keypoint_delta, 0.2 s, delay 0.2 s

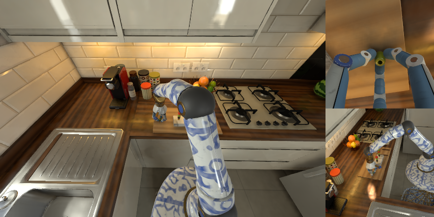R -17 608 478, 0 100 0, -70 0 72, 15, tips 0 -16 147, 14 8 147, -13 7 147. Base. Camera 1547, 0 72 69, 100 0 0

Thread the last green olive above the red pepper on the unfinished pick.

R508464498489500511510500490t500503497i496498497m505497497 B500500500
